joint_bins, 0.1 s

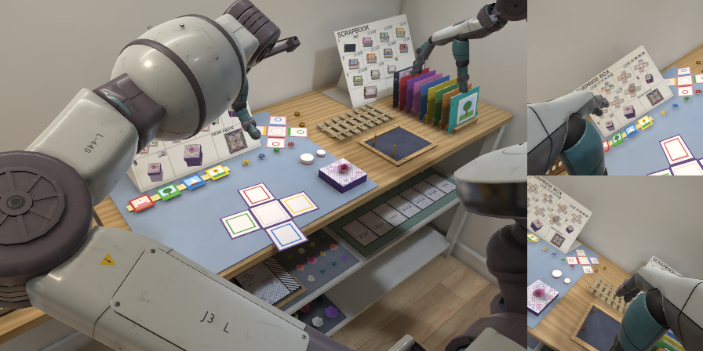R joints 43 99 21 112 94 -78 25, 618 -509 1123, 0 0 -100, 100 0 0, 119, tips 21 -14 152, 30 130 154, 6 130 155. L joints 159 38 -99 106 84 -80 68, 756 68 1123, 0 0 -100, -100 0 0, 119, tips 22 45 130, 34 -161 136, 6 -160 147. Torso joints 274. Base. Camera 106 455 1548, 64 -47 -61, -60 -80 0

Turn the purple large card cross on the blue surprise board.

127 128 128 128 128 129 128 255 128 128 128 128 128 128 128 128 128 121 131 134 131 126 133 116 255 128 128 128 128 128 128 128 128 128 129 128 128 128
